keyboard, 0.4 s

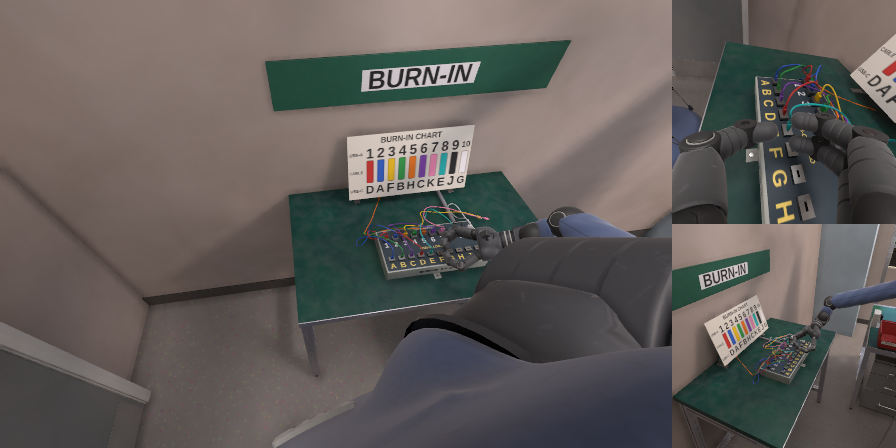R 355 850 588, -85 50 15, 8 -17 98, 14, tips 0 -19 158, 15 17 160, -15 17 160. Base. Head -35 50. Camera 953, 0 77 64, 100 1 0

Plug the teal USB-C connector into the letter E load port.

> a3 r9 s9 i1 e27 l1
